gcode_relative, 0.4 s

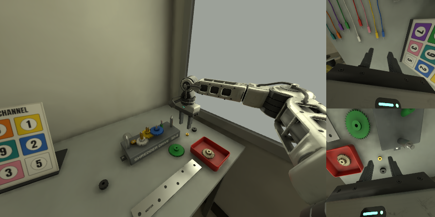R 483 -341 82, 0 0 -100, 98 21 0, 42. L 382 366 182, 0 1 -100, 98 -21 0, 40. Base. Camera 122 -40 413, 79 -39 -47, -44 -90 0

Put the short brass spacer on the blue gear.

T1 G91 G1 X-3.0 Y-18.1 Z-27.3 A-0.1 B0.1 C-0.2 S42.0
